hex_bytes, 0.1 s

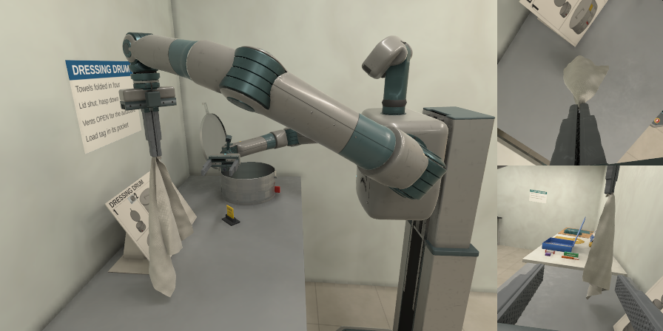R -139 385 1133, -14 3 -99, -99 0 14, 100. L -258 206 797, -1 100 0, 81 1 59, 2. Base. Camera 667, -1 31 95, 100 4 0

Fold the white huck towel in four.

80080080080080080038C8318947988037F38F7FFF800800800
